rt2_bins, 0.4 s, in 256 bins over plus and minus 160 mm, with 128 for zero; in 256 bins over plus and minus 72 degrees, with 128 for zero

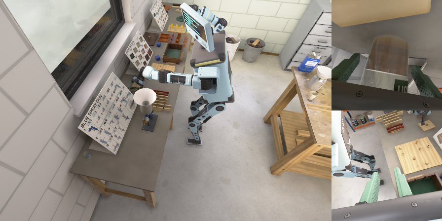R 262 -410 1165, 9 73 -67, 99 -11 1, 30. L 676 149 845, 40 69 -60, -87 50 0, 104. Base. Camera 152 1244 2079, 12 -60 -79, -98 -20 1

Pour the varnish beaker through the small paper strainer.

0 128 128 128 128 128 128 186 128 128 127 128 128 128 42 128 128 128
